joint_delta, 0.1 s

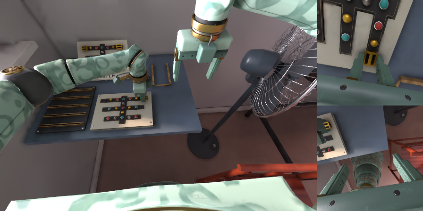R joints 104 35 -80 113 -124 125 35, 420 -127 242, 0 0 -100, 0 -100 0, 90. L joints 83 13 -91 76 -132 97 -57, 521 39 26, 0 -2 -100, 100 -2 0, 24. Torso joints 309. Base. Camera 146 -6 505, 55 -4 -83, -8 -100 0

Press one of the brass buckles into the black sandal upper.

R502500501501501501501500 L500503499506499499504515 B500500500
